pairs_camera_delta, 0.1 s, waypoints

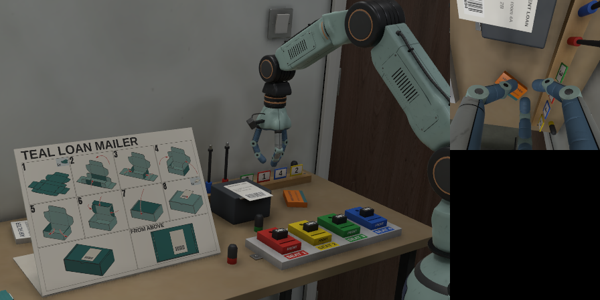R 126 25 1866, -4 95 29, -27 -30 92, 26, tips 0 -21 147, 18 11 146, -18 10 146. Base. Camera 702, 5 -95 -30

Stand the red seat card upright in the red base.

position x=-4 y=-9 z=+50 rotation rx=+0.8 ry=-10.6 rz=-3.3 grip=+1 thumb thumb_x=+0 thumb_y=+0 thumb_z=+0 index index_x=+0 index_y=+0 index_z=+0 middle middle_x=-1 middle_y=+0 middle_z=+0 | base forward=+0 left=+0 turn_left=+0.0
